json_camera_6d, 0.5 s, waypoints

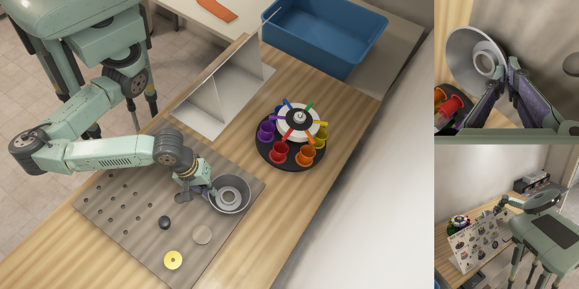R -19 136 964, 38 53 76, -92 12 38, 3. Base. Camera 1826, 4 -53 -85
{"arm": {"position": [-0.019, 0.136, 0.964], "rotation": [-0.113, 0.843, -0.527, -0.916, 0.117, 0.383], "gripper": 0.003}, "base": [0.000, 0.000, 0.000]}

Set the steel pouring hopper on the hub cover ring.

{"arm": {"position": [-0.012, 0.117, 0.944], "rotation": [-0.095, 0.844, -0.527, -0.918, 0.130, 0.374], "gripper": 0.000}, "base": [0.000, 0.000, 0.000]}
